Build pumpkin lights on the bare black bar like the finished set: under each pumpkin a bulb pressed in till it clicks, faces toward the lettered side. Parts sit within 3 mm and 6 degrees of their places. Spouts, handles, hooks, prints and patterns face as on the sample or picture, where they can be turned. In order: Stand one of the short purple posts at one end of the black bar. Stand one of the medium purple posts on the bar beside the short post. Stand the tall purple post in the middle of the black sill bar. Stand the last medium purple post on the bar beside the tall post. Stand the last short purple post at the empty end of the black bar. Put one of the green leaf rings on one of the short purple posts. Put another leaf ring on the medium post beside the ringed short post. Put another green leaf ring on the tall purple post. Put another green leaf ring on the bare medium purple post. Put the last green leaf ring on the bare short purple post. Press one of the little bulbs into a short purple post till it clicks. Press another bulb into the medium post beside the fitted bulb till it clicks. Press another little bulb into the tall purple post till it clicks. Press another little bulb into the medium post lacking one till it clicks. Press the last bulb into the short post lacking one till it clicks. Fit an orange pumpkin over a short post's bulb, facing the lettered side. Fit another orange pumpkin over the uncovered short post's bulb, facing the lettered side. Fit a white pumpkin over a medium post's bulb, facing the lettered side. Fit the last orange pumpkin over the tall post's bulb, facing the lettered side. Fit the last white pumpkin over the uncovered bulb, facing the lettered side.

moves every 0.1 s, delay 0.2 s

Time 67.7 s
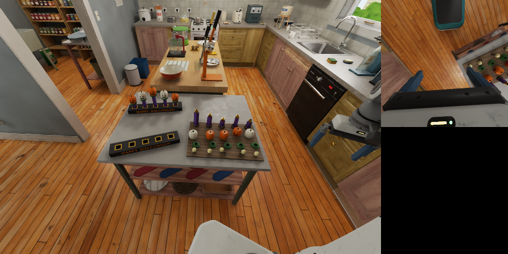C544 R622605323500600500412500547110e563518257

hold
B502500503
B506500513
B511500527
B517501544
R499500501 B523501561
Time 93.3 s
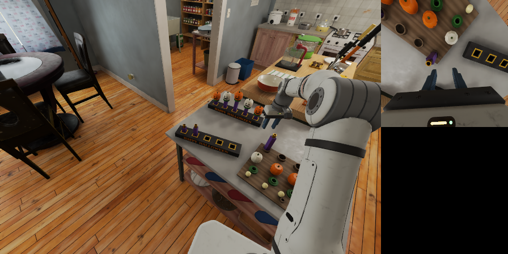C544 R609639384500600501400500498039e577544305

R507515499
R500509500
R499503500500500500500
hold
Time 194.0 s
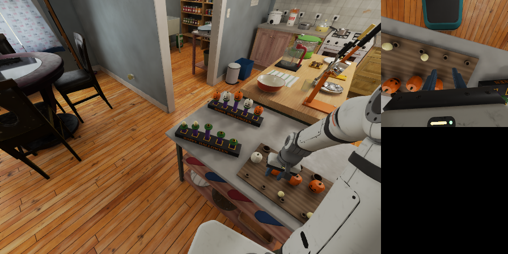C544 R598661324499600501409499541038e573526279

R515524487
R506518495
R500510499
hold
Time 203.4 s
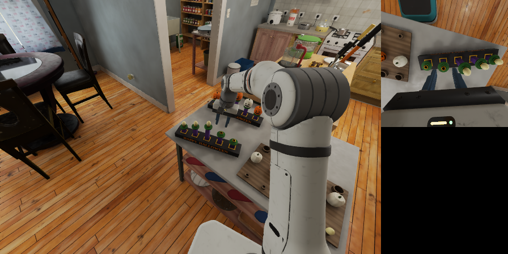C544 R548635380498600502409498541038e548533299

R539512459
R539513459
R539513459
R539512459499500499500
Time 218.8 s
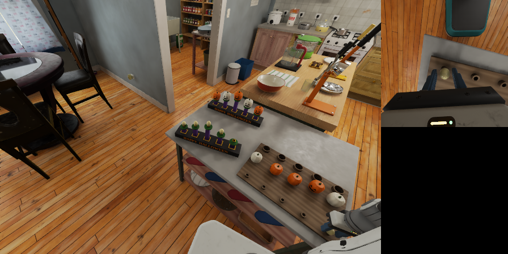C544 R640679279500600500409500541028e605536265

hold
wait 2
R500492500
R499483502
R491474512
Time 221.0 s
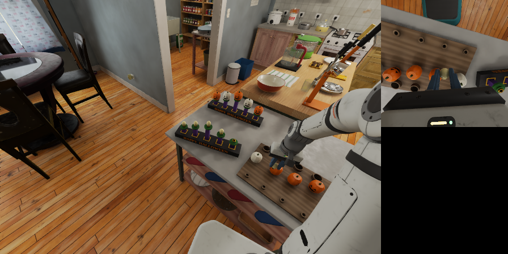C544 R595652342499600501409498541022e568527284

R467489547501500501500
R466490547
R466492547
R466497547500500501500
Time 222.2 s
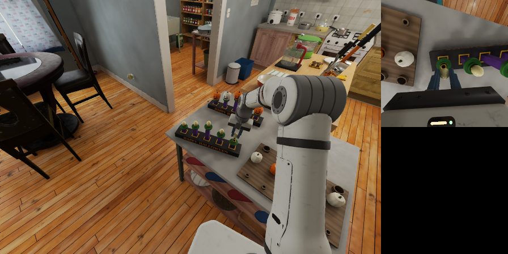C544 R564656386497600501409497541022e557543310

hold
R500506499
R500513499
R500519499
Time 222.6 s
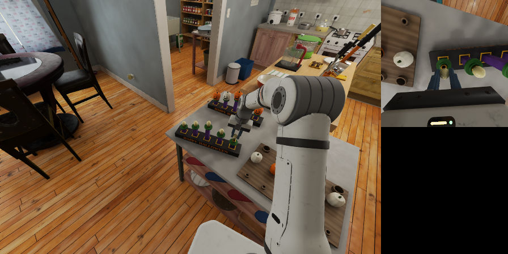C544 R565657386497600501409497541022e557544310

R500519500
R500517499
R500521499
hold
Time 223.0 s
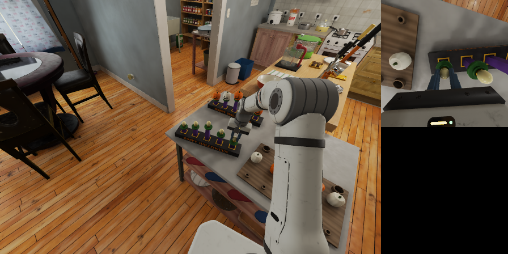C544 R565662386498600502409497541022e557546313

R500521499
hold
hold
R499508500
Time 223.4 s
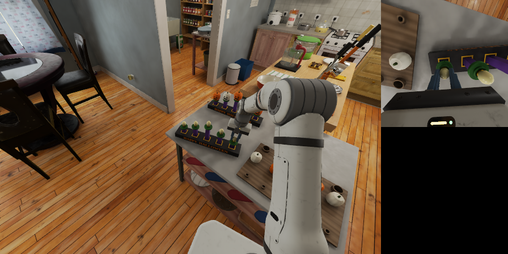C544 R565662387498600502409497541022e558546314

R499498500
R499495500
hold
hold
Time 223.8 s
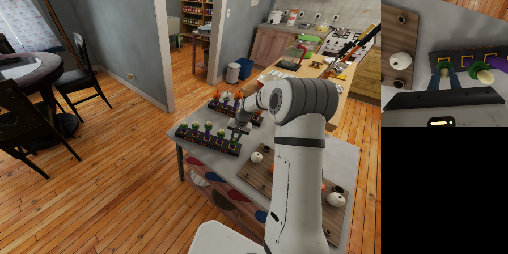C544 R565661385498600501409498541022e557545312

hold
hold
R499503500
R499506500
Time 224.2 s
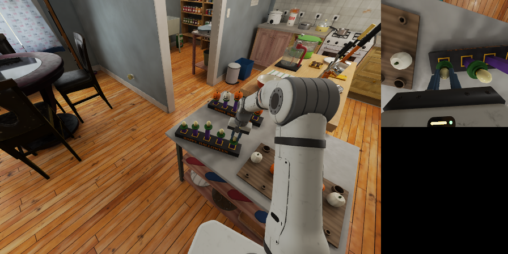C544 R565661385498600501409498541022e557545312

R500506500
hold
hold
R499503500500500501512
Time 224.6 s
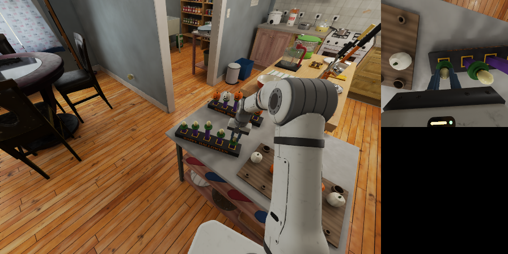C544 R565662386498600501409497541022e557546313

hold
hold
hold
hold
hold
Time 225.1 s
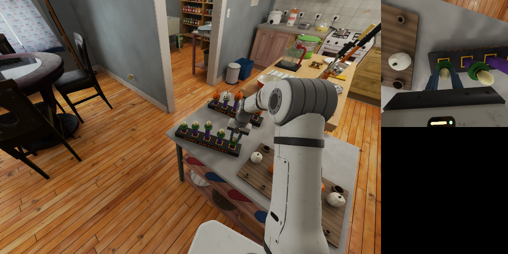C544 R564663385497600501409497541034e557546313

R501495500
R501487500
R503478497
R508472492
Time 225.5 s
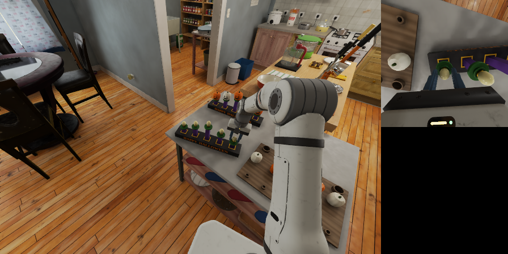C544 R565660385497600501409497541034e557545312

R520474484500499500535
R535483474500498499500
R545493466500496499500
R548499463500496499500
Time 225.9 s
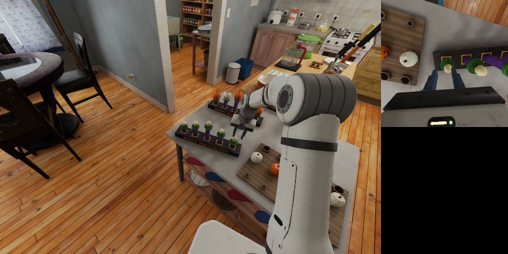C544 R570651381497600501409497540036e560538304

R548503464500495499500
R547505464499495499500
R547506464499496499500
R548506463499496499500
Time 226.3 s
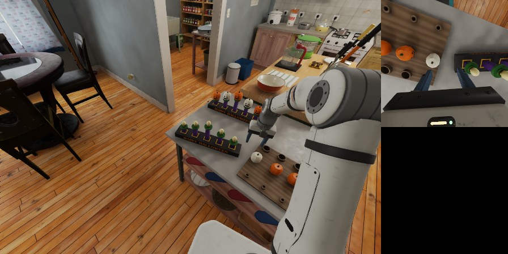C544 R592652364498600501406498533069e568534296

R548506463500496499500
R548507464500495499500
R547509464500495499500
R547511464499496499500
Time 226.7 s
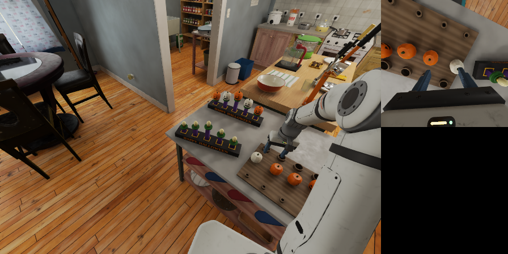C544 R611654349499600501404498528069e577532290

R543516467499497499500
R537522472499497499500
R526525481
R513522491
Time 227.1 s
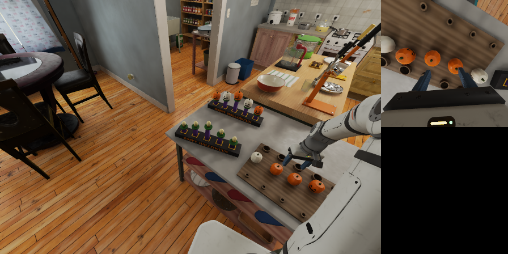C544 R627659337499600501403499523069e587535287

R503515498
hold
hold
hold
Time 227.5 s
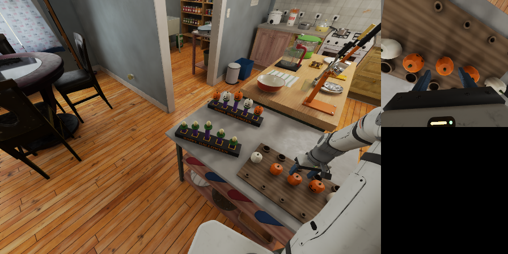C544 R632667333500600500402500522069e591538288

hold
R500507500
R500515500
R500525500
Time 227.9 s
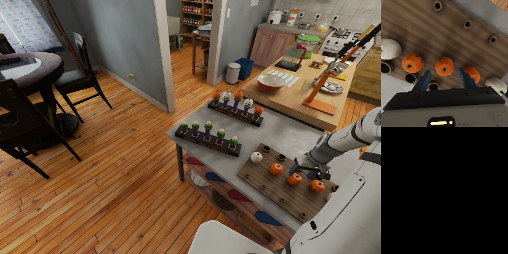C544 R632668333500600500402500522069e592538289

R500528500
R499525499
R500517500
R500509500
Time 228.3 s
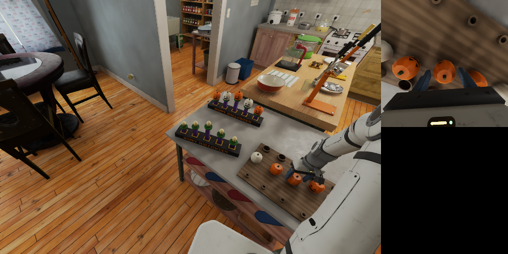C544 R632678333500600500402500522069e596544293

R500503500
hold
R499499499500500500497
R500499500
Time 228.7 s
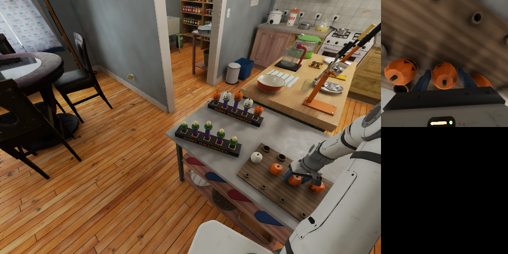C544 R632681333500600500402500522069e597545294

hold
R500500500500500500497
hold
R500500500500500500497
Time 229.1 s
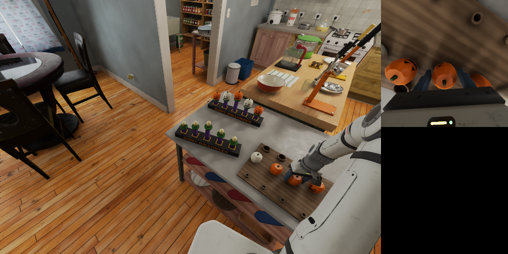C544 R632681333500600500402500522064e597545294

hold
R500500500500500500497
hold
R500499499500500500497
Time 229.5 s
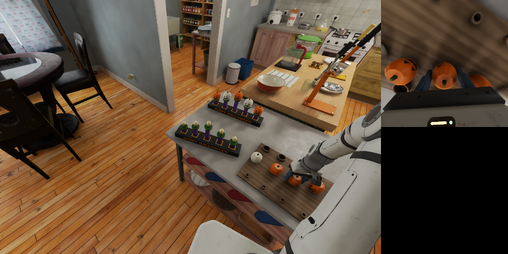C544 R632681333500600500402500522058e597545294

hold
R500500500500500500497
hold
hold
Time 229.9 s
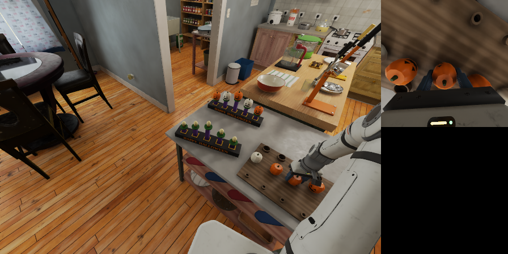C544 R632681333500600500402500522054e597545294

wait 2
R499492501
R498482502
R492467505
R483458509
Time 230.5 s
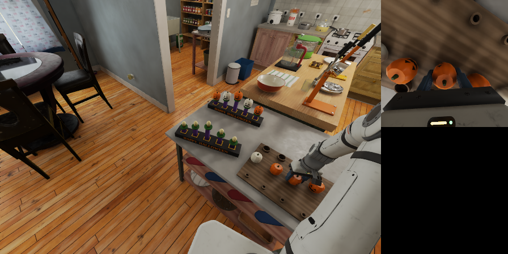C544 R631677333500600500402500522054e595543293

R473456516500502500500
R464461520500504500500
R458469524500506500500
R455476527500508500500
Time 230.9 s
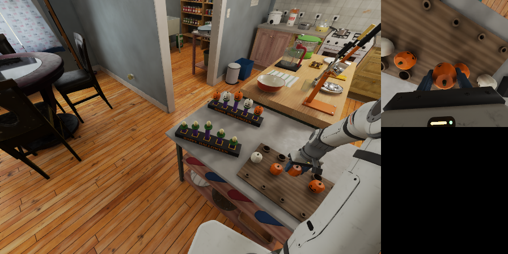C544 R622661339500600500403500525054e584534288

R453481528500509500500
R452484529500509501500
R452486529501510501500
R452487529500510501500
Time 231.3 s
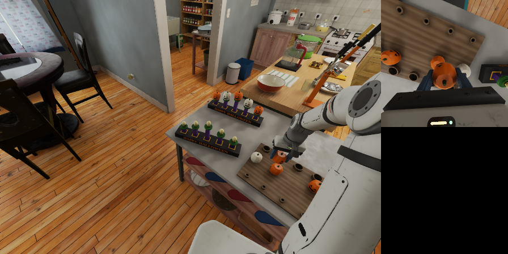C544 R603652351501600500407501536054e572531289

R451487529500510500500
R451488528500509500500
R451488528501509501500
R451487529500509501500
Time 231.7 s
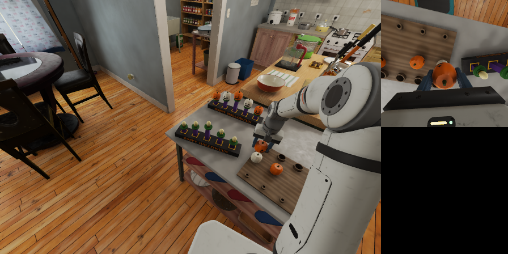C544 R580646364501600500413501550054e563531293

R451487529500510501500
R451487529500510500500
R452488528500510500500
R452487529500509501500
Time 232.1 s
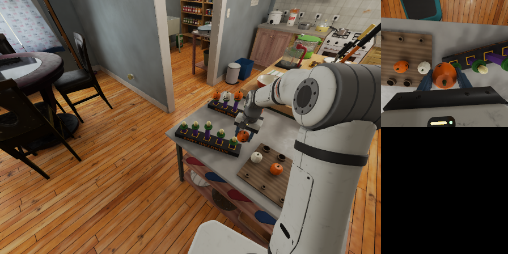C544 R563642375500600500420500560054e555533297

R451487529501509501500
R451487529501509501500
R451487529500510500500
R451487529500510500500
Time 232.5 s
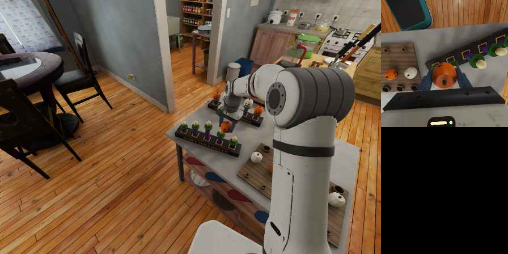C544 R543637387500600500429500570054e546537303

R451488529500509500500
R451488529500509501500
R451489529500509501500
R451491530501510501500
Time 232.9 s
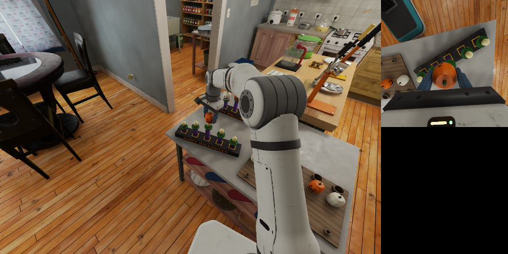C544 R523631399500600499439501579054e537546312

R451496529501509500500
R452504529500508500500
R456519526500506500500
R463532522500504501500
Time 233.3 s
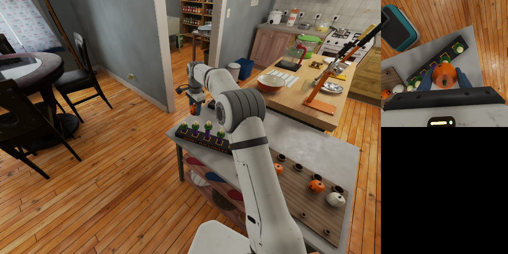C544 R503630411500600499450500587054e527561323

R476540514
R488542508
R497534503501500500500
R500522501
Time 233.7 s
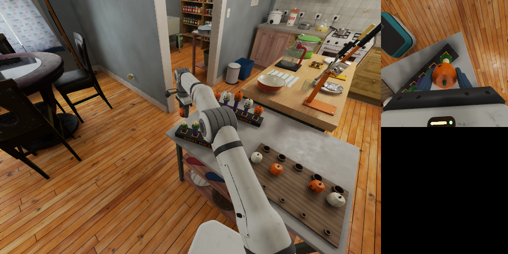C544 R492645418499600499453501588054e521579330

R500509500
R500503500
hold
hold
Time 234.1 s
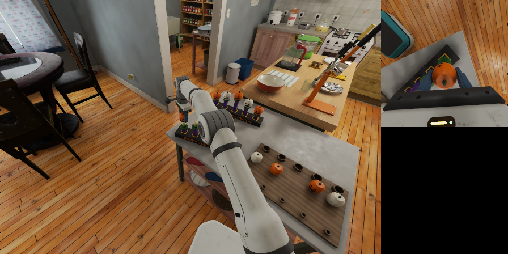C544 R492651418499600500453500588054e520580330

R500506500
R499514500
R499522499
R500524500
R500521499
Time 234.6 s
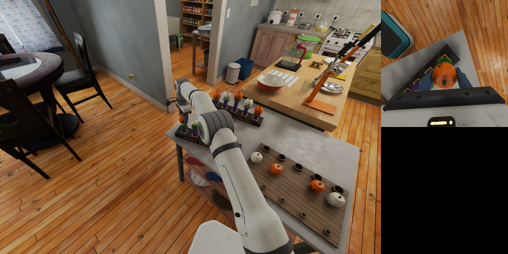C544 R492656418499600500453500588054e520582331

R500516500
R500509500
hold
hold
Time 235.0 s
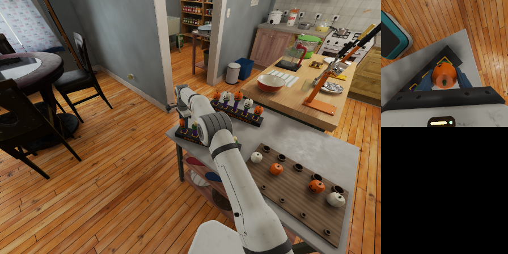C544 R492663418499600500453500588054e520584332

hold
R500501500500500500510
hold
hold
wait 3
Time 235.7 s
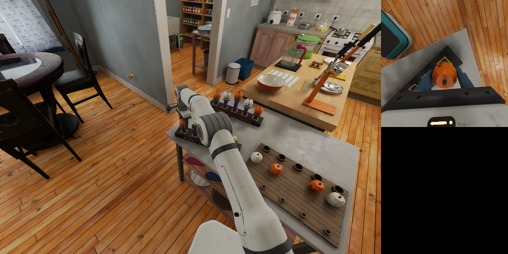C544 R492663418499600500453500588064e520585332

R500496500
R500488500
R500476500
R501462499
R504452497500501500505
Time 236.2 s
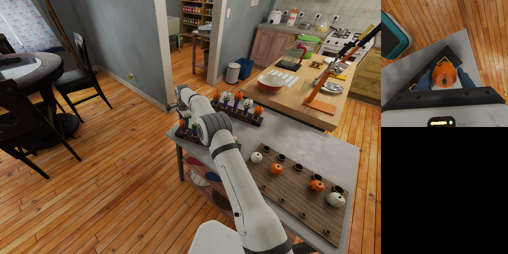C544 R492660418499600500453500588064e520583331

R511447494
R521450488500501500500
R533460481500503500500
R542473475500505500500
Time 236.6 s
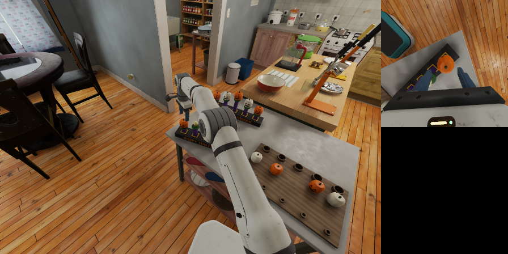C544 R496639416499600500454500589069e523571327

R548487472500507500500
R551498472500508500500
R552506471499509499500
R551511471499509499500
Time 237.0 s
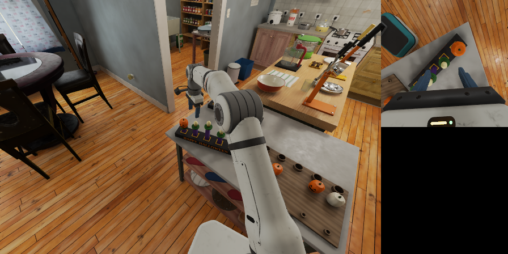C544 R515632405499600501462499593069e533551316

R550513471500508500500
R550512472500508500500
R551512471500509500500
R550512471499509499500
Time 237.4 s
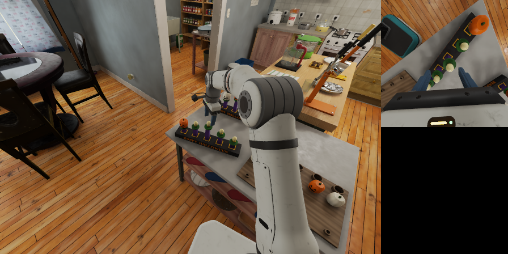C544 R533636394499600501472499596069e543541308

R550513471499508499500
R550512472500508499500
R551513472500509500500
R551512472500509500500
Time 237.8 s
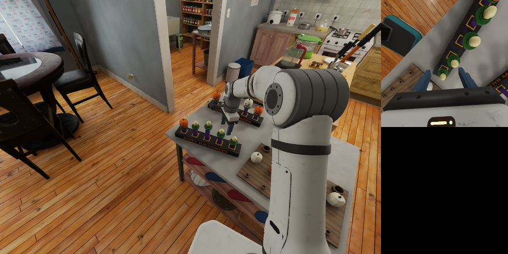C544 R553641382500600500484500599069e552535301

R550512471500509500500
R550512471499508499500
R550512471499508499500
R551513472500508499500
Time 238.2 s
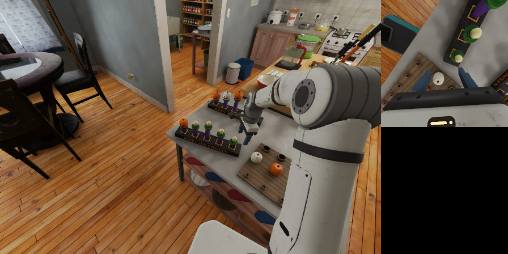C544 R574646370499600501497499600069e561533296

R550514472500509500500
R550515472500509500500
R549517473500508500500
R546521474500506499500
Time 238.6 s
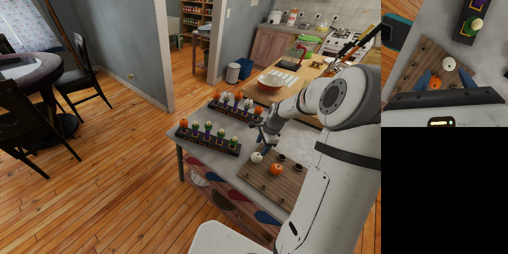C544 R595652359499600500509500600069e571532293

R539526477500504499500
R528528483
R515524492
R505516498
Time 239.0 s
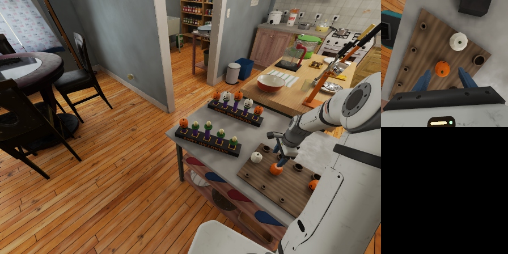C544 R613663348500600501517499599069e580536293

R500508500
hold
hold
hold
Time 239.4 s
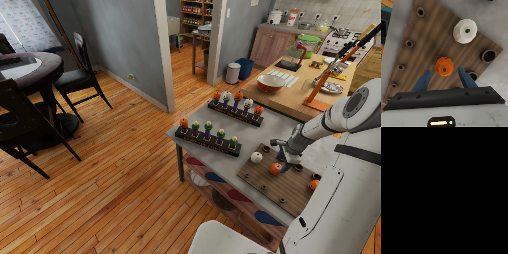C544 R614667347500600500517500599069e582538295

R499506500
R499514500
R499524500
R500529500
R500525500
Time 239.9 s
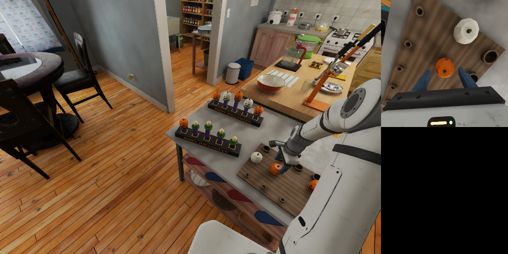C544 R614671347500600501517499599069e584541298

R500517500
R500508500
hold
hold
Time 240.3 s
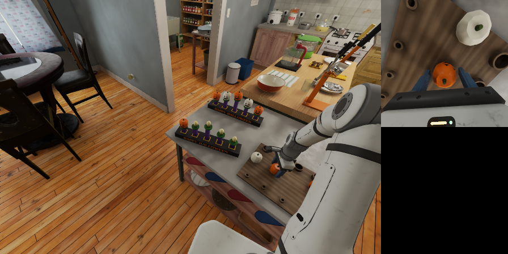C544 R614680347500600500517500599069e586545302

R500500499500500500497
hold
R500500500499500500497
hold
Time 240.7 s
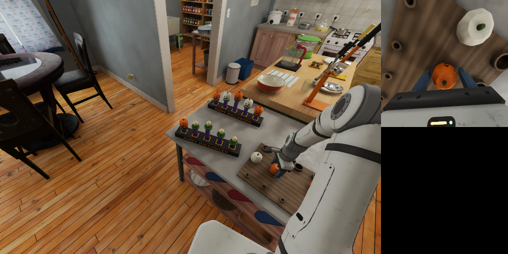C544 R614681347500600501517499599066e586545302

R500499500500500500497
hold
R500499500500500500497
R500500500
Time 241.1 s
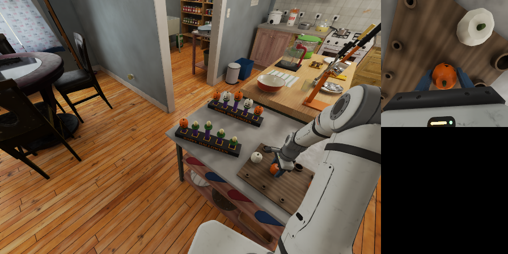C544 R614680347500600500517500599061e586545302

R500500500500500500497
hold
R500500500500500500497
hold
